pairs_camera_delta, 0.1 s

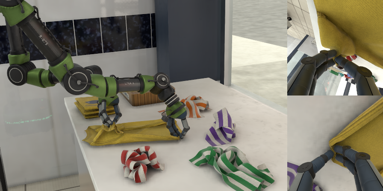R 147 163 1521, 14 89 44, -79 -17 59, 0, tips 0 -11 147, 12 6 146, -12 7 148. L -132 111 1485, 13 86 -50, 86 15 49, 0, tips 0 7 146, 12 -5 147, -12 -5 147. Base. Camera 644, -5 -95 -30

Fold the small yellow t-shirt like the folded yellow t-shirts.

R: position x=+0 y=+3 z=+1 rotation rx=+0.1 ry=+0.0 rz=+0.0 grip=-1 thumb thumb_x=+0 thumb_y=+29 thumb_z=-16 index index_x=+0 index_y=-18 index_z=-9 middle middle_x=+0 middle_y=-21 middle_z=-11 | L: position x=+1 y=+0 z=+0 thumb thumb_x=+0 thumb_y=-26 thumb_z=-15 index index_x=+0 index_y=+19 index_z=-10 middle middle_x=+0 middle_y=+21 middle_z=-11
